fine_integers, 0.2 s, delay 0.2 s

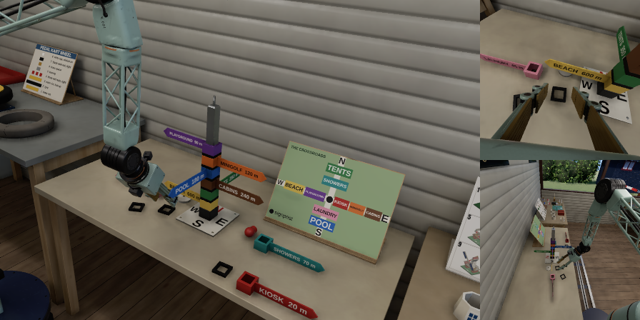R 462 -539 68, 64 11 -76, 17 -99 0, 66. Camera -446 -1372 839, 78 45 -44, 53 -84 8
46185,-53947,6798,-28877,-2499,-10576,6627

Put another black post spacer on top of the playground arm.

47320,-53652,3784,-28873,-2500,-10575,6627
